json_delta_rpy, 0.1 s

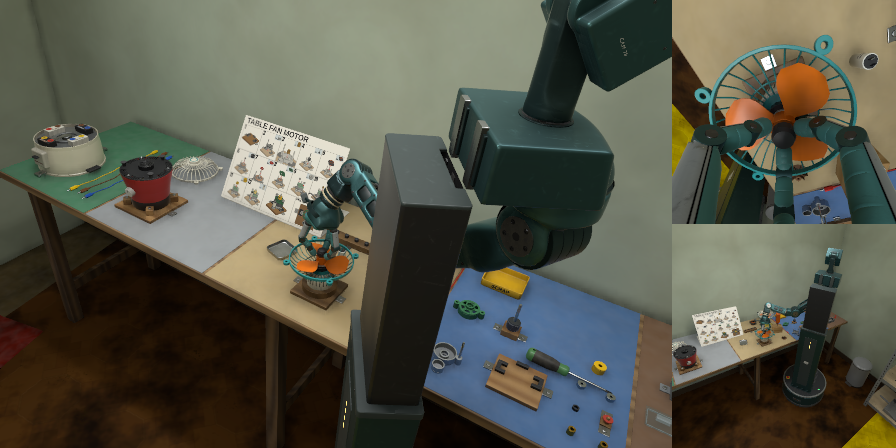R -228 452 941, 1 0 -100, 99 11 1, 27, tips 0 -23 151, 18 10 151, -18 11 151. Base. Camera -268 -605 1747, 5 83 -56, 100 -1 7

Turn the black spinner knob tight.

{"arm": {"position": {"x": -0.3, "y": -0.2, "z": 0.5}, "rotation": {"roll": -0.4, "pitch": 0.0, "yaw": 9.9}, "grip": 0.16, "thumb": {"thumb_x": 0.0, "thumb_y": 3.2, "thumb_z": 1.1}, "index": {"index_x": -3.2, "index_y": -1.5, "index_z": 0.7}, "middle": {"middle_x": 2.5, "middle_y": -1.1, "middle_z": 1.3}}}
